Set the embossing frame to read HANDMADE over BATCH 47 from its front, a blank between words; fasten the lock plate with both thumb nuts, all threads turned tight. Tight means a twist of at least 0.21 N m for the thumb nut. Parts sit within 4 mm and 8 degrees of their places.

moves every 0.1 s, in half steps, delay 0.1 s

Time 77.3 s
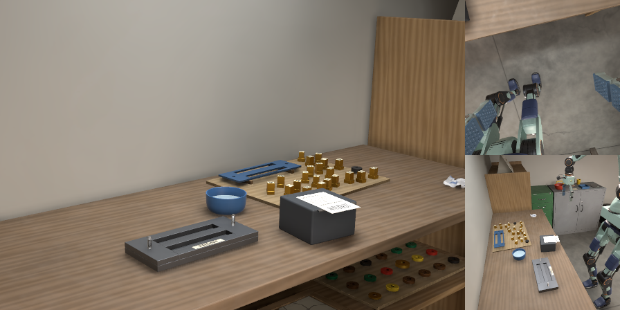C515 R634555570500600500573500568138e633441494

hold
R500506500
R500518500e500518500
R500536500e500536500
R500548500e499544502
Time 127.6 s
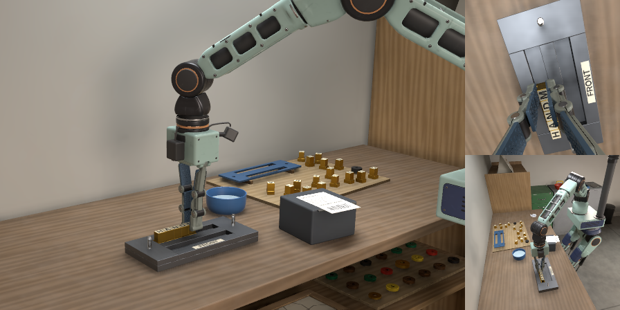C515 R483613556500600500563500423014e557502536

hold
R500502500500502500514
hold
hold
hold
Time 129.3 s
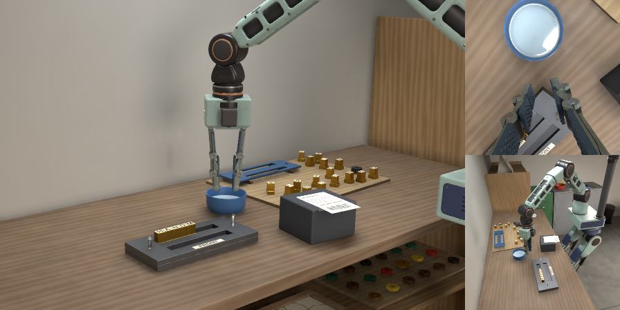C515 R501602589500600500598500518028e570487560

R564502615501392498500
R566504616501390498500
R561512608500398500500
R553520598500408500500
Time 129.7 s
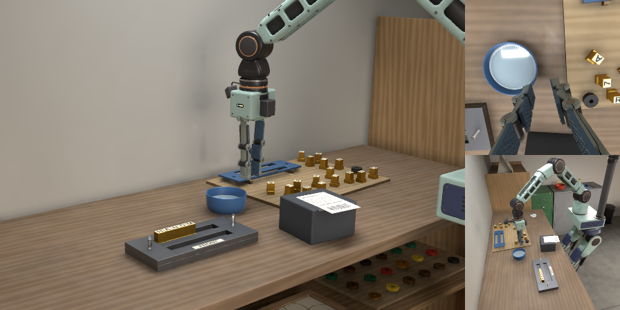C515 R513602611500600501562500579028e580485578

R543526577501426498500
R530530551501450498500
R515524528500472500500
R504512509
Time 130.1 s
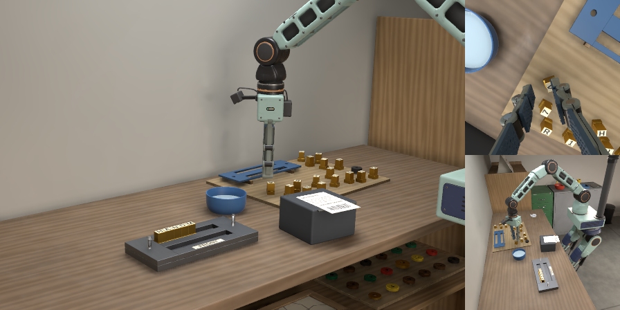C515 R525607631500600500501500600028e586490591

hold
hold
R500500500
R501506503
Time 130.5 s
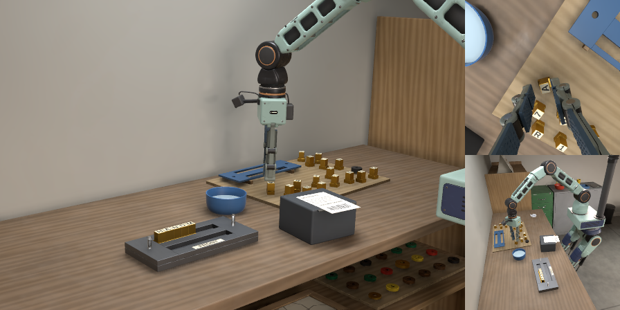C515 R525609632500600500496500600028e586490592

R500518504
R500526504
R499526502
R500518500502498501479
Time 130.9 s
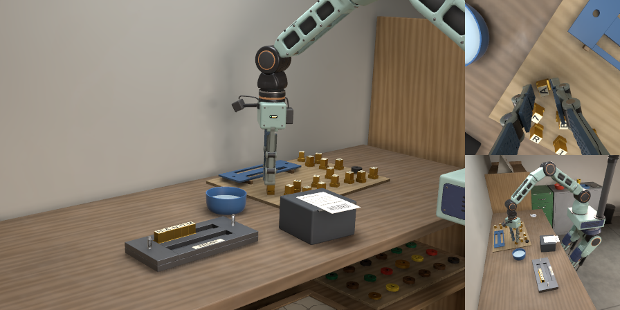C515 R525612633500600500497500600028e585492593

R500510500
R500502500500500500500
hold
hold
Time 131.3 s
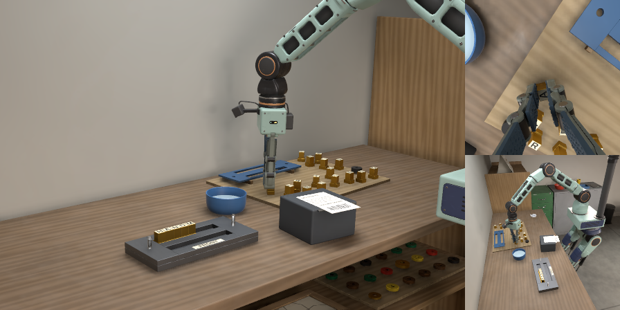C515 R525615633500600501496499600015e584494594

hold
R501484498
R498454499
R497438494500506500500
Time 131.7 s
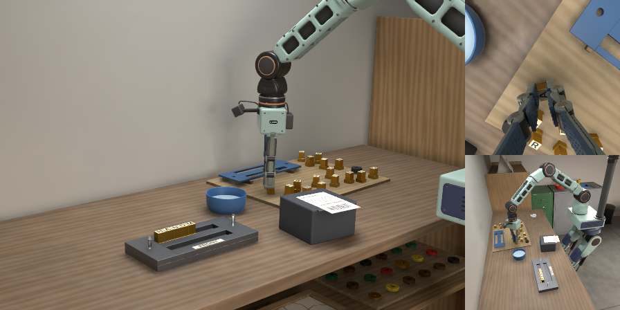C515 R525614633500600500496500600014e585493594

R491444482500518500500
R480458460500538500500
R464464434498564499500
R451470412500586500500
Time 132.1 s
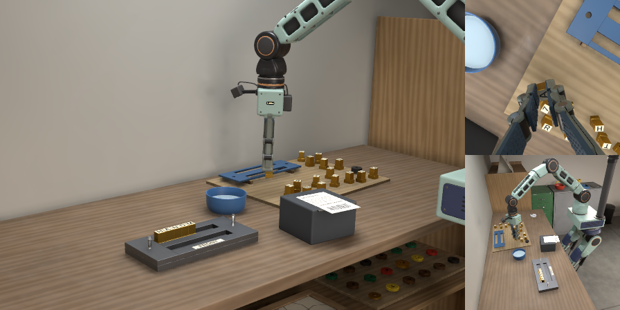C515 R523602629499600500511500599014e586486588

R445480397501598498500
R444490392500604500500
R442498391500608500500
R444500392500608500500
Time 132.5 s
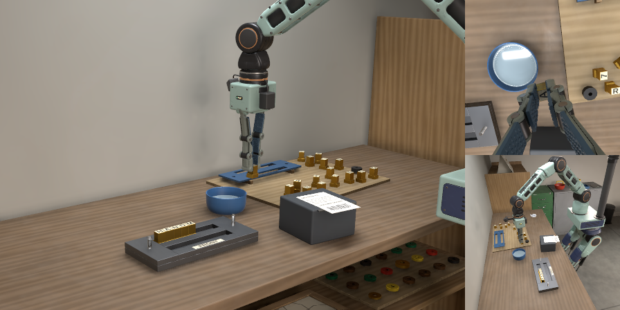C515 R512598607500600501573500568014e578483572

R442500386499610502500
R443502389499608502500
R444504392499606502500
R443512393499604502500
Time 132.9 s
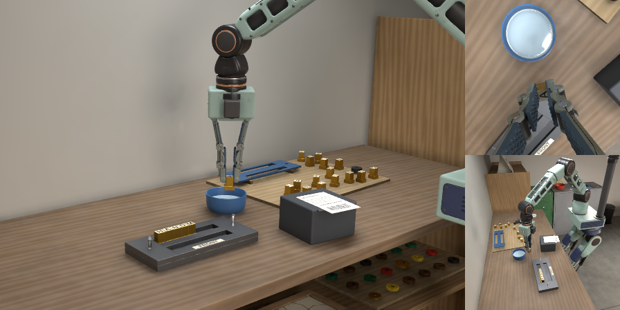C515 R501598586500600500600500504014e570485555

R449518403502594501500
R461524428502574501500
R476528451499550502500
R488532476499528502500
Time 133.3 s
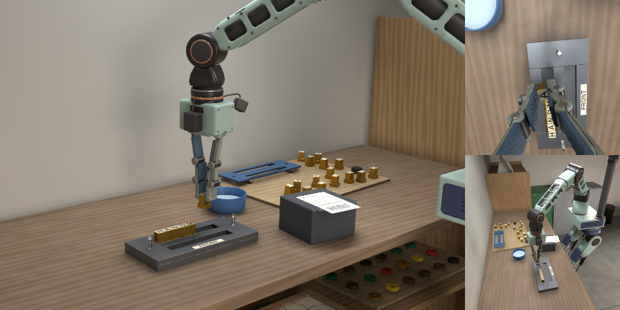C515 R489601564500600501577500436014e563492540

R496538491499510502500
R498534499
R501518503
hold
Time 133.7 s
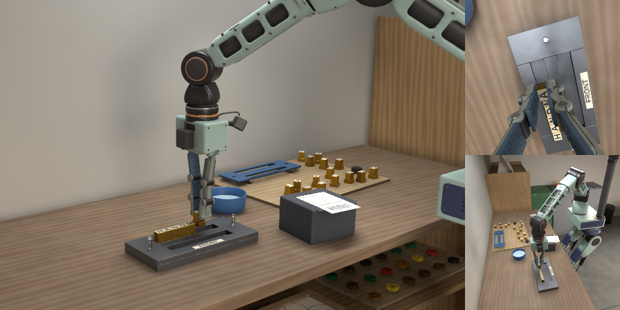C515 R487609559500600500564500423014e560496538

hold
hold
R499500497
R497502494
R495504493500498500500
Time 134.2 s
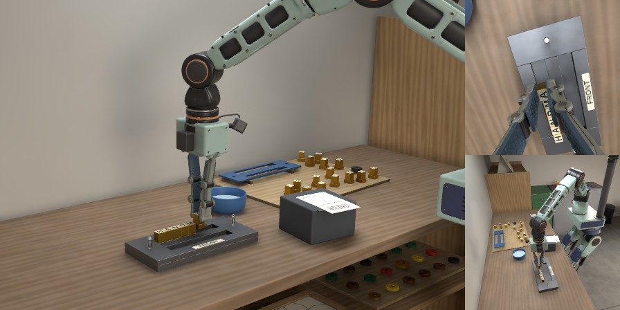C515 R487610559500600500564500423014e560496538

R496506495
R498508499
R500510500
R500512500
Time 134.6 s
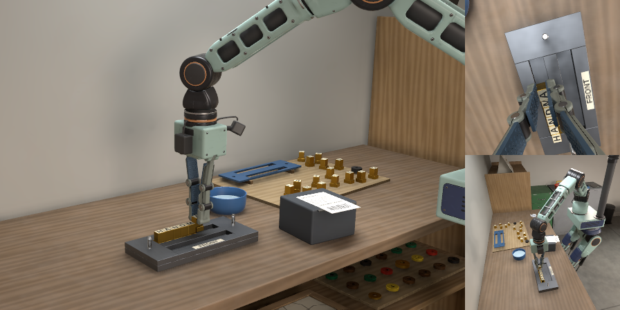C515 R486611558500600500565500424014e559498538

R500512500
R500510500
hold
hold
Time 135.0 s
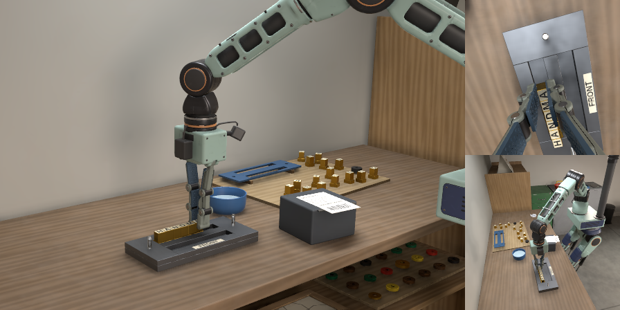C515 R486614558500600500565500424014e559499538

R500502500501500498514
hold
hold
hold
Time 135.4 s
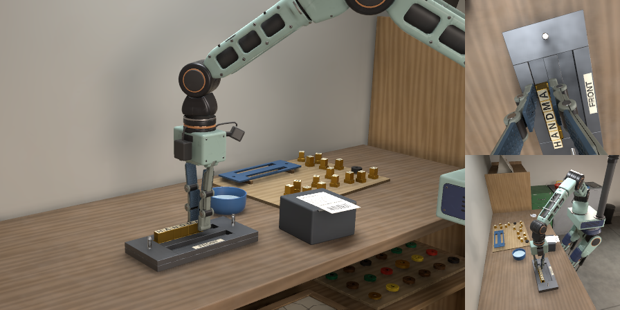C515 R486614558500600501565500424027e558499538

R500496500
R500476500
R502460501
R508464506
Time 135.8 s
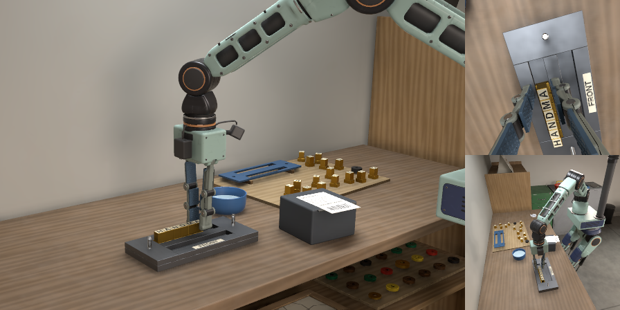C515 R486613558500600501565500424028e559498538

R518476518
R531482536
R546482551
R563484569500498500500
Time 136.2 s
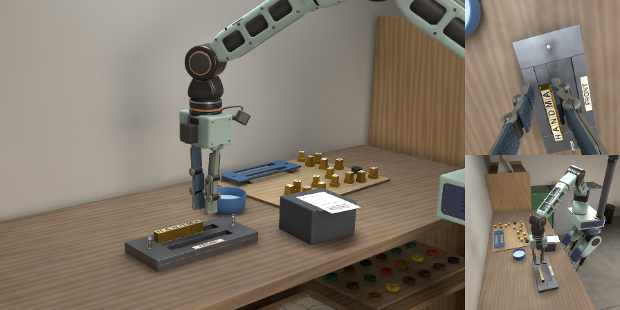C515 R490606562500600501565500424028e563493539

R576486583
R586488594498498499500
R589492598
R592496600501498498500
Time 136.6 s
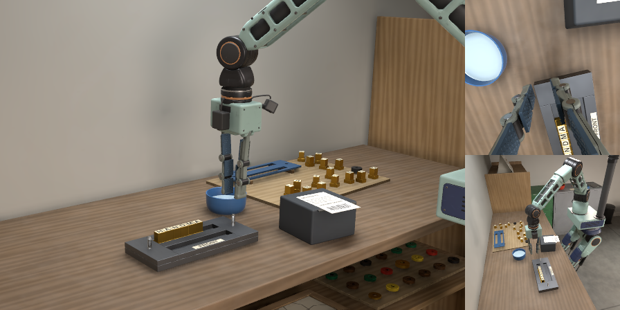C515 R506602580500600500566500425028e571483547

R594498601
R591500597500498500500
R595500604
R592500600501498498500
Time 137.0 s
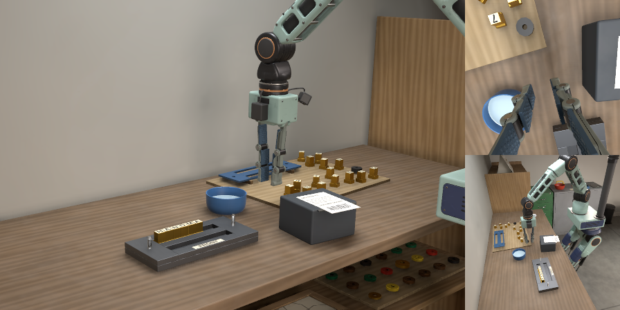C515 R526602602499600500567501426028e579477558

R592498600501498498500
R592500600501498498500
R592500600
R592504600501498498500
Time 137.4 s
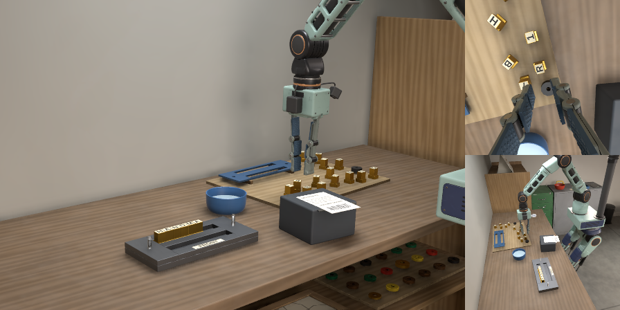C515 R544602621500600500568500426028e586475570

R591506597
R587512593
R579514586500498500500
R565516570
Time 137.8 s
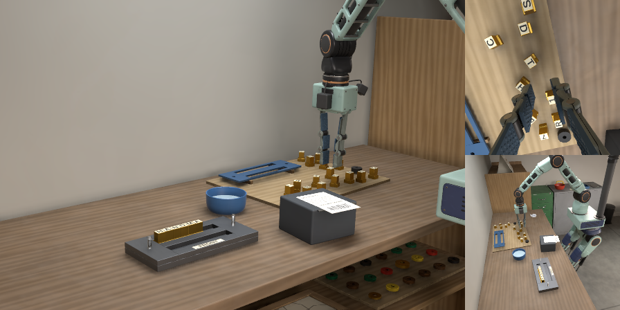C515 R564603642500600500569500427028e593478582

R551518554
R532520535
R518520521
R508512511
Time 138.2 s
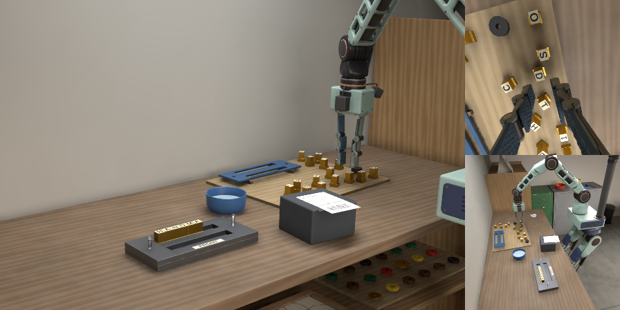C515 R578607657500600499569500428028e596482592

R503504504
hold
hold
R499510497
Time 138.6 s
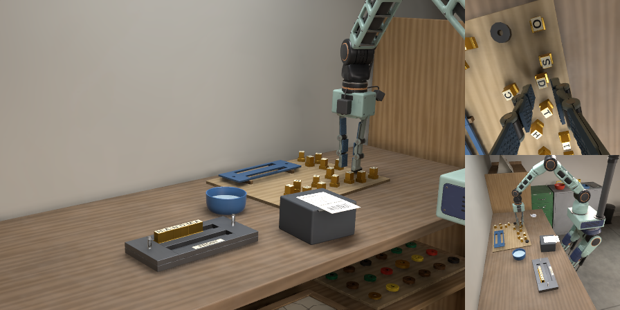C515 R579609658500600500569500428028e596483593

R499522497
R498528499
R500524500500500500479
R500514500
